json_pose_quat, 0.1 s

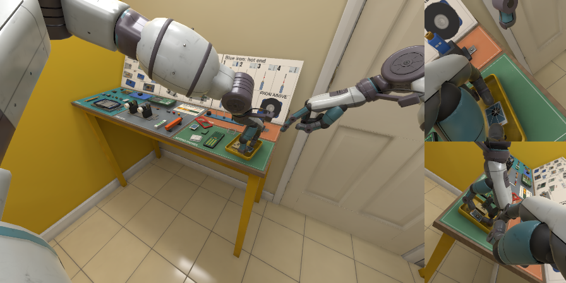R 794 35 104, -1 11 -99, -9 99 11, 0, tips 44 96 117, 40 136 150, 7 50 80. L 722 208 10, -15 1 -99, -99 5 15, 19, tips 25 -31 133, 26 -85 135, 9 -54 81. Camera 248 49 398, 67 45 -59, 56 -83 0
{"right": {"position": [0.794, 0.035, 0.104], "rotation": [0.002, 0.043, -0.998, -0.056], "gripper": 0.000, "thumb": [0.044, 0.096, 0.117], "index": [0.040, 0.136, 0.150], "middle": [0.007, 0.050, 0.080]}, "left": {"position": [0.722, 0.208, 0.010], "rotation": [0.052, 0.688, -0.721, -0.056], "gripper": 0.019, "thumb": [0.025, -0.031, 0.133], "index": [0.026, -0.085, 0.135], "middle": [0.009, -0.054, 0.081]}}

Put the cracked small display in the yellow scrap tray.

{"right": {"thumb": [0.045, 0.096, 0.118], "index": [0.040, 0.135, 0.150]}, "left": {"position": [0.722, 0.208, 0.009], "gripper": 0.018, "middle": [0.009, -0.055, 0.081]}}
